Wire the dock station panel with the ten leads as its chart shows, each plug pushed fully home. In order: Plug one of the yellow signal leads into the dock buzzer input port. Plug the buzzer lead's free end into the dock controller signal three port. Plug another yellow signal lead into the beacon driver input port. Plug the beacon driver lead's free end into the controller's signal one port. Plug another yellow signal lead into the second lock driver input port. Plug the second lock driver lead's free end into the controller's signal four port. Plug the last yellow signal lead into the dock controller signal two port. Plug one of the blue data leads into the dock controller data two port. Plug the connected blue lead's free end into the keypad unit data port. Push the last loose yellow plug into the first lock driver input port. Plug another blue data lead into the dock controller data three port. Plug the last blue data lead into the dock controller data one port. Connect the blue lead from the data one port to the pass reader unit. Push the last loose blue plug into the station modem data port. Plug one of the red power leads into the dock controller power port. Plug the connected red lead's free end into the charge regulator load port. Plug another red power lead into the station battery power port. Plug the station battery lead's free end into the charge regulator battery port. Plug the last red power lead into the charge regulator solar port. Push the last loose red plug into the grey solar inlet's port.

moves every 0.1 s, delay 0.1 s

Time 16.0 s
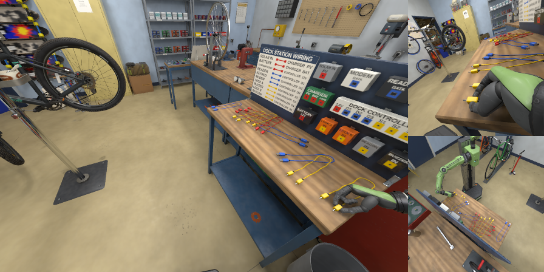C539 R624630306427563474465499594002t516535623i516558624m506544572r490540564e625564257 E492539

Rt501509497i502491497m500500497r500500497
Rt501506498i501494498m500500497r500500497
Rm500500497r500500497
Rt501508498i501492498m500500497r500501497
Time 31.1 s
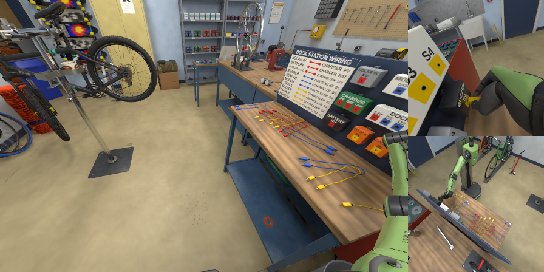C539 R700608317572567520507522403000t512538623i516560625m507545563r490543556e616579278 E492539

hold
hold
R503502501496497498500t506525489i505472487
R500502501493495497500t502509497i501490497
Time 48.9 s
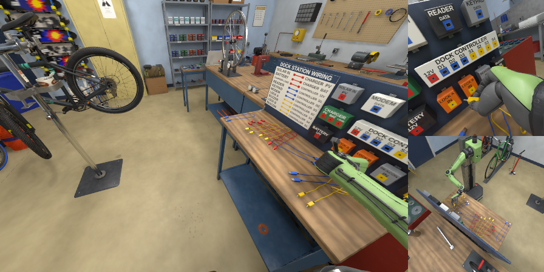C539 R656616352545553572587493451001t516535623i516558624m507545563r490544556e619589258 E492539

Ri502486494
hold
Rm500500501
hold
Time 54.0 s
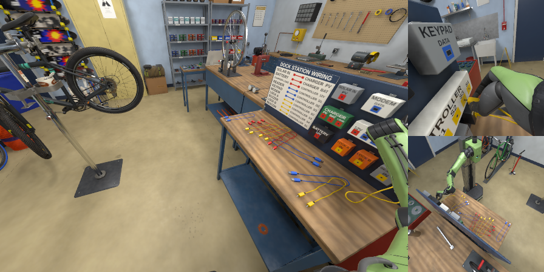C539 R689597321569571518529496404003t515534624i516557625m507545562r490544555e618580272 E492539

Rt504521492i504480491r500499501
Rt504525490i505476489
Rt505529487i506473486
Rt505533484i507469482
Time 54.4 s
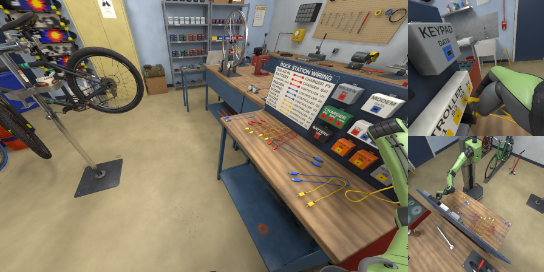C539 R689597321569570518529497404002t515534624i516557624m507545562r490543556e618580273 E492539

Rt506536481i508466479
Rt506539478i508463476
R501500500501500501500
R501500500503503502500t506538479
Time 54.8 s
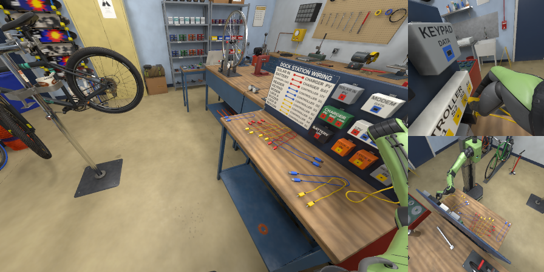C539 R689597321569570518529497404001t515535623i516557624m507545562r490543556e618580273 E492539

R501500500506505502500t506537480i508463477
R502500500506505502500
R503501501506504502500
R504501501505503502500
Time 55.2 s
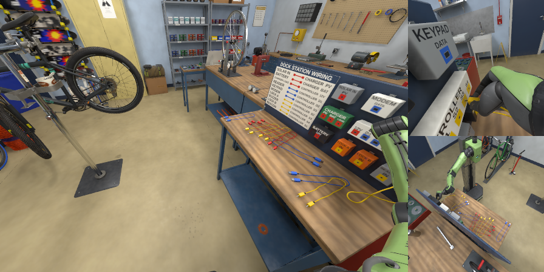C539 R689597321568571519523504403001t514535623i516557624m507545562r490543556e617580275 E492539

R505501501504502502500
R506502501504502501500
R505501502504502501500t508536481i508464478
R505501502504502502500
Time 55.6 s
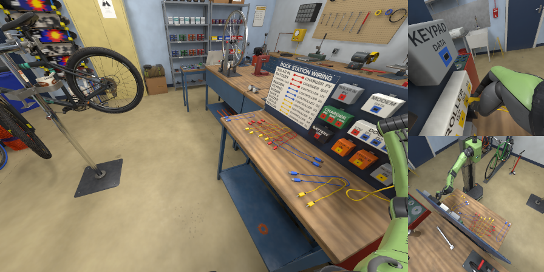C539 R691597322567572521519511403001t513536623i516557624m507545562r490543556e616579277 E492539

R506502502504502502500
R507502503504502501500
R507502503504501501500
R508503503503500501500t511535481
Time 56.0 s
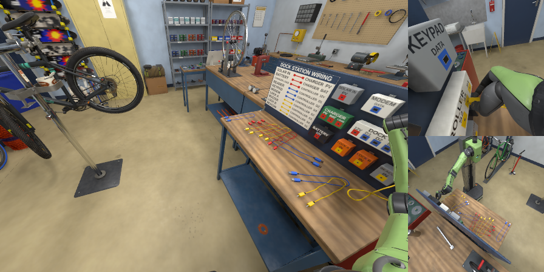C539 R692597323565572523515518403000t512536623i516558624m507545562r490543556e617577279 E492539

R509503503
Rt509535481i508464478
hold
hold
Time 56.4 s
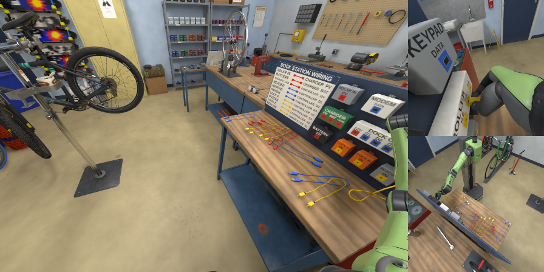C539 R693596323565572525515520403000t511537622i516558625m507546562r490543556e617577280 E492539

hold
hold
hold
hold
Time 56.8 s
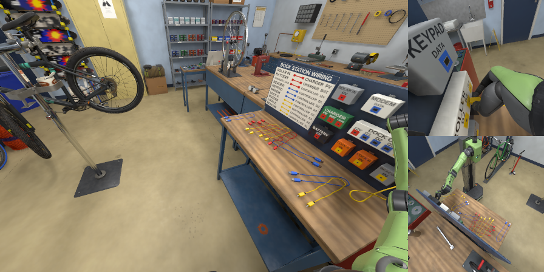C539 R693596323565572525515520403000t509538622i516558625m507546562r490543556e617577280 E492539

R506504503505503502500
R507504503508505503500t511533483i508465479
R507504504506504502500
R508504504504501501500t511532484i508465480
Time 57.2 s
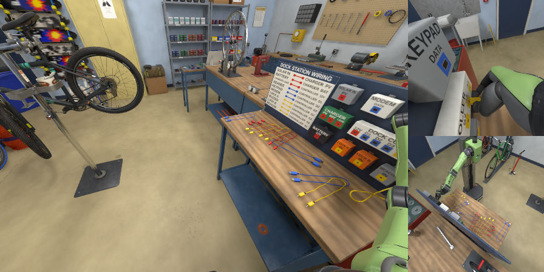C539 R693596323564572526508527404000t509538622i516558625m507546562r490543556e616575281 E492539

R507504503
R506503503i507466481
hold
hold
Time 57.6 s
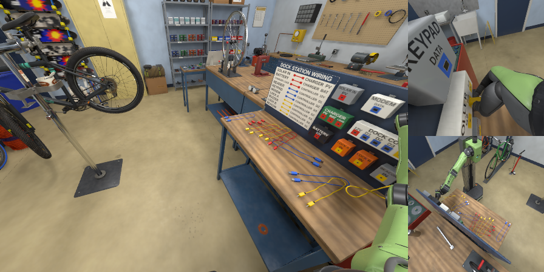C539 R694597323564572527507529405000t508538622i516558625m507546562r490543556e616574282 E492539

Rt511531485
hold
hold
hold
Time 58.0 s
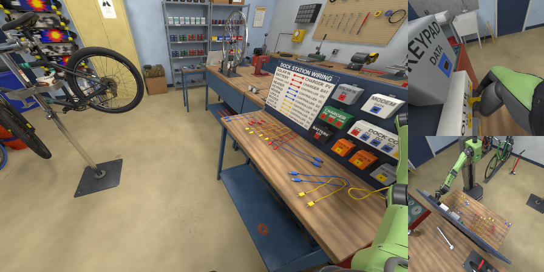C539 R694597323564572527507529405000t508538622i516558625m507546562r490543556e616574282 E492539

hold
hold
hold
hold
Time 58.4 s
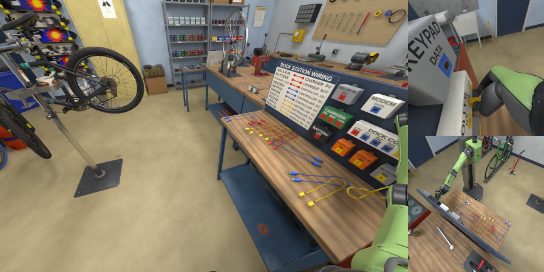C539 R694597323564572527507529405000t508538622i516558625m507546562r490543556e616574282 E492539

R502503502493494496500t509528488i506469484
R498503500486490494500t504513495i502485494
R498503500489493495500t499500500i500501500
R499502500t498499499i500502500
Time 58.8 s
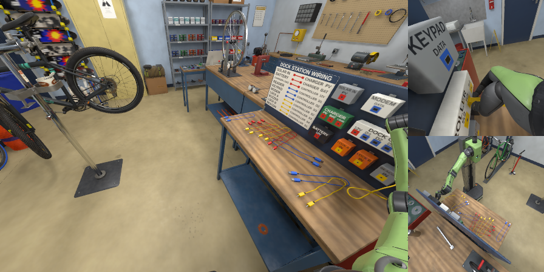C539 R692597323566572524517517403001t510536623i516558625m507546562r490543556e616577279 E492539

R498500500t498499499i500503500
R498498500t499498499i500503500
R495490504500498498500t502494501i500506500m500500502r500499503
R489481510500495496500t504494502m500497505r500499505
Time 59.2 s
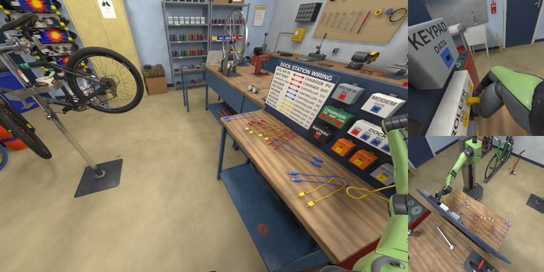C539 R691596323566571523518515403006t509533622i516563625m507546562r490543556e616578277 E492539

R481478522500489492500t504495502i499504500m500497508r500499505
R474482532500483489500t504498501i499501500m500498508r500499506
R471495539499479488500m500500506r500499505
R470510539499477489500t502497500i500501500m499501504r500499504
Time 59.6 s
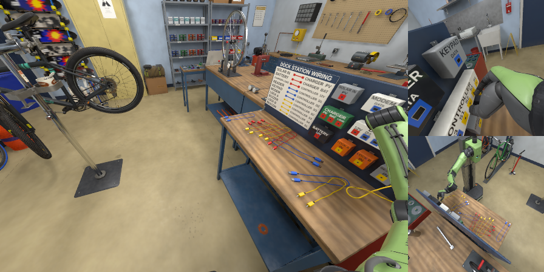C539 R683588334569562537538511408012t514528624i515568625m507542571r490541563e617579275 E492539

R469522537499477492500
R469528534499478494500
R467531530499478496500
R464531526498478497500
